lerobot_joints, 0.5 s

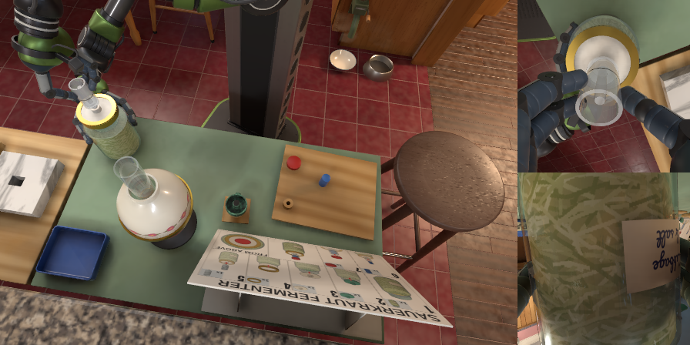R joints 27 -10 61 109 -45 126, 439 -176 841, 49 80 -34, -85 52 1, 100, tips 0 -58 145, 12 59 147, -12 59 147. L joints -52 17 85 -26 -74 -137, 444 -175 1005, -3 1 -100, 98 -17 -4, 24, tips 0 20 144, 12 -21 145, -12 -21 146. Torso joints 799. Base. Camera 661 332 1534, -39 -14 -91, -46 89 6
{"right_j1.pos": 27.1, "right_j2.pos": -10.0, "right_j3.pos": 60.6, "right_j4.pos": 109.4, "right_j5.pos": -45.3, "right_j6.pos": 126.1, "right_grip.pos": 79, "right_thumb_x.pos": 0.0, "right_thumb_y.pos": -58.3, "right_thumb_z.pos": 145.1, "right_index_x.pos": 11.5, "right_index_y.pos": 58.8, "right_index_z.pos": 146.5, "right_middle_x.pos": -11.5, "right_middle_y.pos": 58.9, "right_middle_z.pos": 146.6, "left_j1.pos": -52.0, "left_j2.pos": 17.2, "left_j3.pos": 85.3, "left_j4.pos": -25.7, "left_j5.pos": -74.2, "left_j6.pos": -137.1, "left_grip.pos": 19, "left_thumb_x.pos": 0.0, "left_thumb_y.pos": 19.7, "left_thumb_z.pos": 143.8, "left_index_x.pos": 11.5, "left_index_y.pos": -21.1, "left_index_z.pos": 145.4, "left_middle_x.pos": -11.5, "left_middle_y.pos": -21.2, "left_middle_z.pos": 146.2, "t1.pos": 798.7, "forward.pos": 0.0, "left.pos": 0.0, "turn_left.pos": 0.0}

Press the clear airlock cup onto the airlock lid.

{"right_j1.pos": 27.2, "right_j2.pos": -10.0, "right_j3.pos": 60.6, "right_j4.pos": 109.3, "right_j5.pos": -45.4, "right_j6.pos": 126.1, "right_grip.pos": 68, "right_thumb_x.pos": 0.0, "right_thumb_y.pos": -24.3, "right_thumb_z.pos": 143.7, "right_index_x.pos": 11.5, "right_index_y.pos": 30.5, "right_index_z.pos": 146.6, "right_middle_x.pos": -11.5, "right_middle_y.pos": 30.2, "right_middle_z.pos": 146.6, "left_j1.pos": -52.4, "left_j2.pos": 16.9, "left_j3.pos": 85.2, "left_j4.pos": -26.0, "left_j5.pos": -73.8, "left_j6.pos": -136.6, "left_grip.pos": 7, "left_thumb_x.pos": 0.0, "left_thumb_y.pos": 2.7, "left_thumb_z.pos": 137.8, "left_index_x.pos": 11.5, "left_index_y.pos": -6.3, "left_index_z.pos": 141.2, "left_middle_x.pos": -11.5, "left_middle_y.pos": -4.3, "left_middle_z.pos": 141.3, "t1.pos": 798.8, "forward.pos": 0.1, "left.pos": -0.1, "turn_left.pos": 0.0}
